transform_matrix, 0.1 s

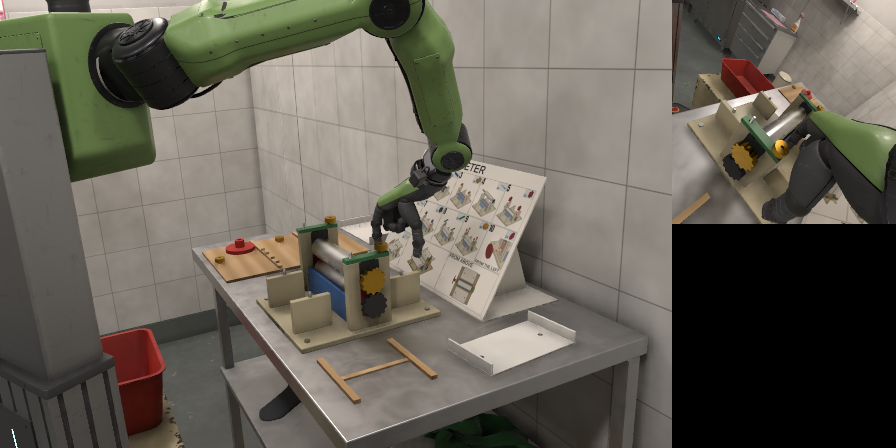R 403 -361 170, 4 3 -100, 18 98 3, 50, tips 15 4 124, 17 95 125, 7 44 74, -10 40 66. Base. Camera -515 -911 533, 77 58 -28, 58 -81 -6
matrix: -0.984 0.175 0.041 0.403 0.176 0.984 0.027 -0.361 -0.036 0.034 -0.999 0.170; gripper: 0.050; thumb: 0.015 0.004 0.124; index: 0.017 0.095 0.125; middle: 0.007 0.044 0.074; ring: -0.010 0.040 0.066
base: 0.000 0.000 0.000

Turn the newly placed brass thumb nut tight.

matrix: -0.982 0.187 0.041 0.403 0.188 0.981 0.036 -0.375 -0.034 0.043 -0.999 0.169; gripper: 0.049; thumb: 0.014 0.005 0.124; index: 0.014 0.091 0.125; ring: -0.010 0.041 0.066
